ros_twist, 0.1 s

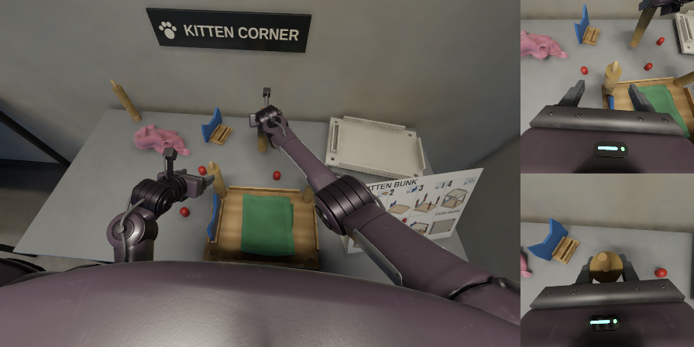R 749 59 218, 69 14 -71, 20 -98 0, 43. L 440 234 271, 70 -10 -71, -14 -99 0, 82. Base. Camera 123 8 832, 52 5 -85, 10 -100 0

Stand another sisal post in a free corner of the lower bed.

right_twist: {linear: {x: -0.001, y: 0.001, z: 0.087}, angular: {x: 0.00, y: 0.00, z: 0.00}}
right_gripper: {position: 0.034}
left_twist: {linear: {x: 0.001, y: -0.001, z: 0.085}, angular: {x: 0.00, y: 0.00, z: 0.00}}
left_gripper: {position: 0.082}
cmd_vel: {linear: {x: 0.000, y: 0.000}, angular: {z: 0.00}}
